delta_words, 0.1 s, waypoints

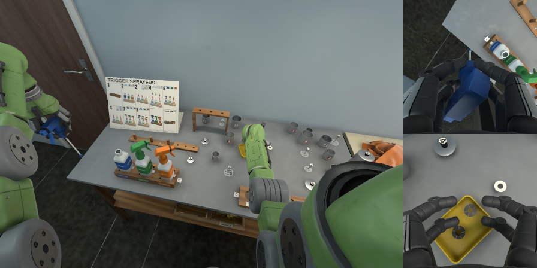R 297 772 627, 33 82 47, 82 0 -57, 34, tips 18 -25 131, 18 25 130, -18 25 130, -18 -25 131. L -497 476 442, 0 100 0, 89 0 45, 11, tips 18 13 145, 18 -13 146, -18 -13 146, -18 14 146. Base. Head -22 48. Camera 821, 0 74 67, 100 0 0

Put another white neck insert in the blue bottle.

R right 53 up 18 cw 10 open 1t500500500i500500500m500500500r500500500 L right 0 tipaway 0 close 11t499489495i504519491m504516493r504481491 B500500500 E502501
